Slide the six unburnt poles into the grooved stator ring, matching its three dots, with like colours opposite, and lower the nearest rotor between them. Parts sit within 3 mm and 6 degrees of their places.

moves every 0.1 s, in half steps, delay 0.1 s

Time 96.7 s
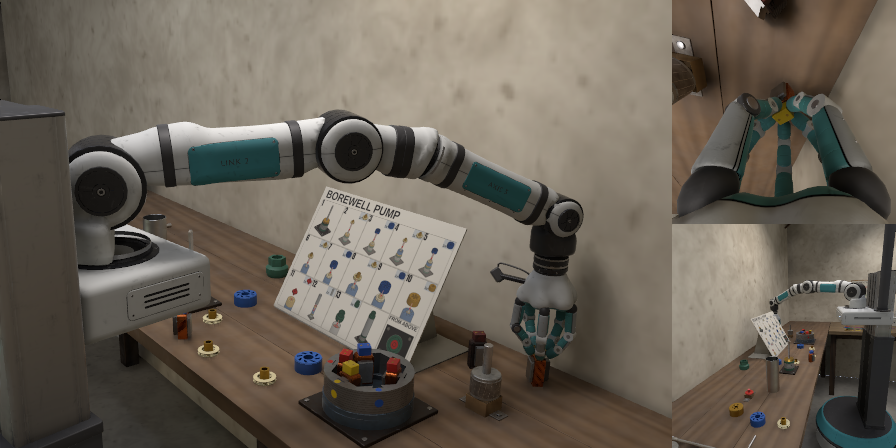C516 R598642539500600500600500497019t500482648i518494648m510514647r490514647l482494648e505547512

R498498500r504494495
R500486500m497494496r502495496l508502495
R500470500i491502495
R498458500t500507496i489502494m497493496r502493497l509502495
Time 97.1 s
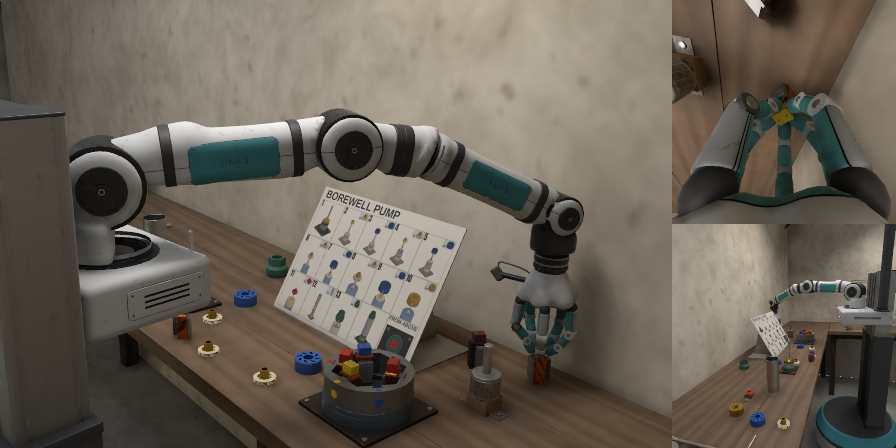C516 R598640539500600500600500497016t500483647i517495647m508513646r492513645l483495646e505545512

R498452498t500508495m497492495r503492496l511503494
R498468498t500509495i488502494m497491495
hold
R498500500
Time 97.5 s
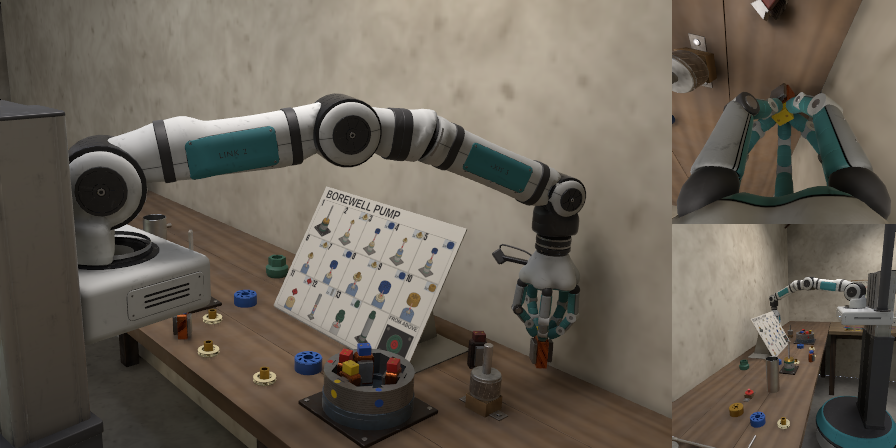C516 R598633539500600500600500497015t500483646i516495646m508513645r492513645l483495646e504541512

hold
R496494499
R489476491501498494500
R480456484504494487500
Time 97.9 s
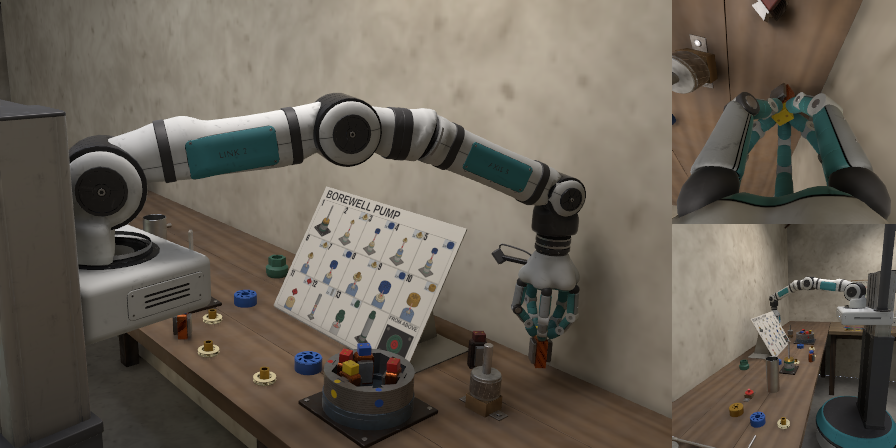C516 R597632538501600500600499498015t500483646i516495646m508513645r492513645l483495646e503537511

R471446480506490481500i488502493m498491496r502492496l512502494
R465454480505488477500
R461458483505488475500
R453460482505484473500
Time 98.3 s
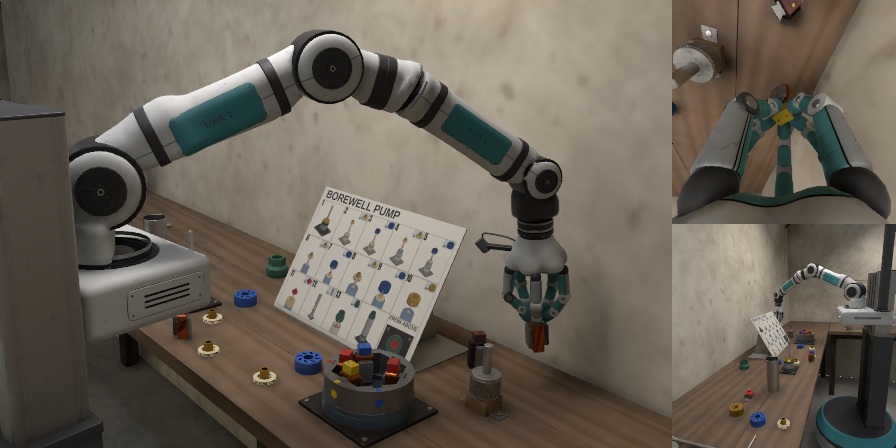C516 R592623535515599504599485504015t500483646i516495646m508513645r491512645l483494646e496517509

R441462481502482469500
R429464481500478470500
R407470482497472474500m499491496r501492497
R385476481493468481500
